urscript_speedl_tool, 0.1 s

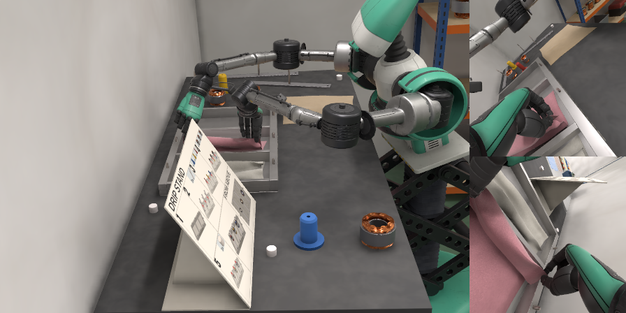R -212 762 1620, -44 90 3, -6 0 -100, 0, tips 15 40 124, 16 55 125, 7 44 65, -10 42 58, -22 41 53. L 12 778 1598, -1 100 0, -13 0 -99, 0, tips 15 -46 122, 19 -58 125, 3 -58 125, -13 -52 121, -27 -54 109. Base. Camera 845, -3 46 89, 100 7 0

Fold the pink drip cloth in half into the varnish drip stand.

speedl(in_tool([-0.003, 0.058, -0.005, 0.00, 0.00, 0.00]), a=5) # right
rq_move(255) # right
set_thumb([0.000, 0.000, 0.000]) # right
set_index([0.000, 0.000, 0.000]) # right
set_middle([0.000, 0.000, 0.000]) # right
set_ring([0.000, 0.000, 0.000]) # right
set_little([0.000, 0.000, 0.000]) # right
speedl(in_tool([0.007, 0.050, -0.007, 0.00, 0.00, 0.00]), a=5) # left
rq_move(255) # left
set_thumb([0.000, 0.000, 0.000]) # left
set_index([0.000, 0.000, 0.000]) # left
set_middle([0.000, 0.000, 0.000]) # left
set_ring([0.000, 0.000, 0.000]) # left
set_little([0.000, 0.000, 0.000]) # left
set_base([0.000, 0.000, 0.00])
